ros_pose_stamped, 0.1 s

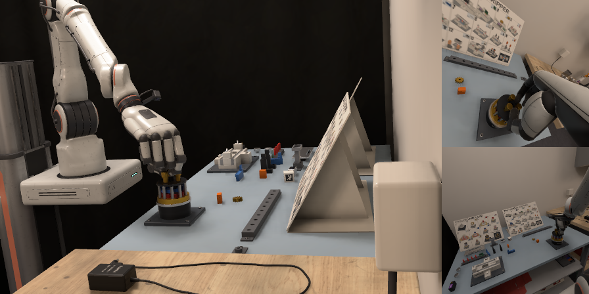R 457 -279 113, 5 -3 -100, 84 -54 6, 5, tips 24 48 154, 25 87 157, 9 62 106, -14 58 94, -30 56 84. Base. Camera 937 -1484 424, -26 95 -19, 96 25 -9
pose: {position: {x: 0.4565, y: -0.2792, z: 0.1129}, orientation: {x: 0.877, y: 0.480, z: 0.015, w: 0.025}}
gripper: {position: 0.0050}
thumb: {thumb_x: 0.0245, thumb_y: 0.0480, thumb_z: 0.1544}
index: {index_x: 0.0252, index_y: 0.0866, index_z: 0.1567}
middle: {middle_x: 0.0086, middle_y: 0.0619, middle_z: 0.1057}
ring: {ring_x: -0.0139, ring_y: 0.0576, ring_z: 0.0935}
little: {little_x: -0.0298, little_y: 0.0557, little_z: 0.0844}
base: {forward: 0.0000, left: 0.0000, turn_left: 0.000}

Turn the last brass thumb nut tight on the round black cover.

pose: {position: {x: 0.4398, y: -0.2872, z: 0.1123}, orientation: {x: 0.877, y: 0.479, z: 0.015, w: 0.022}}
gripper: {position: 0.0023}
thumb: {thumb_x: 0.0262, thumb_y: 0.0502, thumb_z: 0.1537}
index: {index_x: 0.0252, index_y: 0.0860, index_z: 0.1564}
middle: {middle_x: 0.0083, middle_y: 0.0622, middle_z: 0.1050}
ring: {ring_x: -0.0139, ring_y: 0.0575, ring_z: 0.0927}
little: {little_x: -0.0295, little_y: 0.0557, little_z: 0.0845}
base: {forward: 0.0004, left: 0.0001, turn_left: 0.001}
